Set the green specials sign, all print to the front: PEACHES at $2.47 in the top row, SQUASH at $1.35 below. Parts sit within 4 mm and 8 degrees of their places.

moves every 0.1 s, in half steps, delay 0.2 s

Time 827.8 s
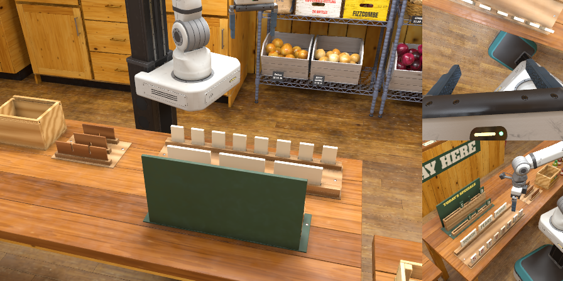C533 R528621582501600500400501491110e475543656

R476500485500508500500 B499506528
R478500486500508500500 B499507527
R480500486500506500500 B499507526
R479500488500506500500 B499507525
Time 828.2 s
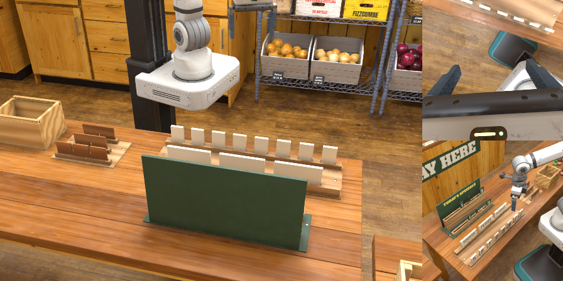C533 R527621582501600500400501491110e475543657

R479500488499506502500 B499507524
R480500486499508502500 B499507523
R482500487500506500500 B499507523
R483500490500506500500 B499507522
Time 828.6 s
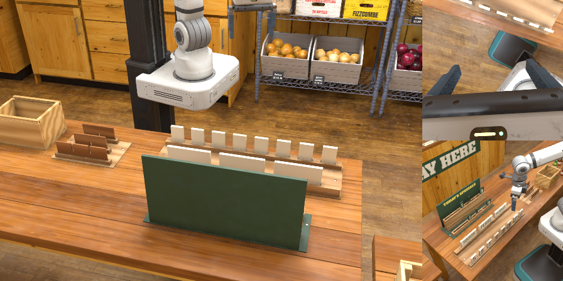C533 R527621582501600499400501492110e476543657

R484500491500506500500 B499507520
R485500489500506500500 B499507519
R483500490500506500500 B499507518
R486500492 B499507517
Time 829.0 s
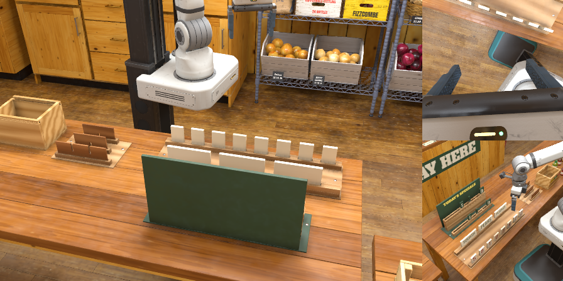C533 R527621582501600500400501492110e477543658

R486500492500504500500 B499507516
R488500492500504500500 B499507514
R489500491500504500500 B499507513
R490500493500504500500 B499507512
